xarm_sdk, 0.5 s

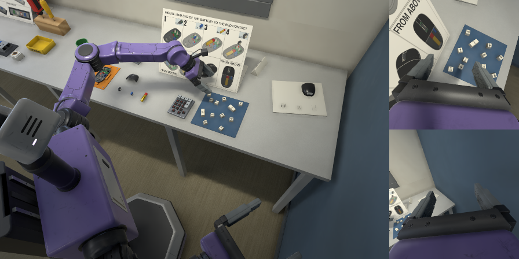R 411 -366 442, 100 3 -7, 3 -100 6, 94. L 641 273 95, 52 -38 -77, -59 -81 0, 94. Camera 281 -379 915, 19 49 -85, 88 -47 -6
right.set_servo_cartesian([410.6, -366.0, 442.1, 140.3, -84.8, 41.5])
right.set_gripper_position(850)
left.set_servo_cartesian([640.7, 273.2, 94.8, -180.0, -40.0, -35.9])
left.set_gripper_position(850)

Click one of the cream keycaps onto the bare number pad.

right.set_servo_cartesian([410.5, -365.9, 442.2, 140.4, -84.8, 41.2])
left.set_servo_cartesian([641.9, 273.3, 63.1, -180.0, -40.0, -35.8])
left.set_gripper_position(254)
